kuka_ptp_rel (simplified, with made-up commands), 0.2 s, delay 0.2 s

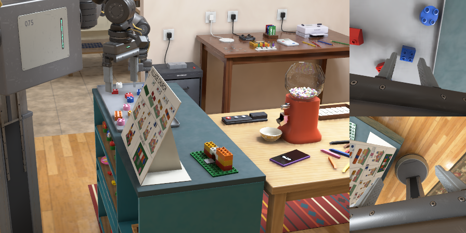R joints 141 -1 -131 108 -36 38 -161, 456 -38 363, 0 0 -100, 0 -100 0, 110. L joints 89 122 -127 71 -54 12 -16, -38 785 54, 0 0 -100, 86 52 0, 44. Torso joints 776. Base. Camera 1295 -1184 803, -47 81 -36, 86 51 2

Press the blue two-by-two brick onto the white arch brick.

R: PTP_REL {A1 0.02, A2 0.06, A3 0.00, A4 0.08, A5 0.01, A6 -0.05, A7 0.00}
L: PTP_REL {A1 2.12, A2 -0.44, A3 -2.90, A4 -1.21, A5 1.16, A6 0.05, A7 -0.15}
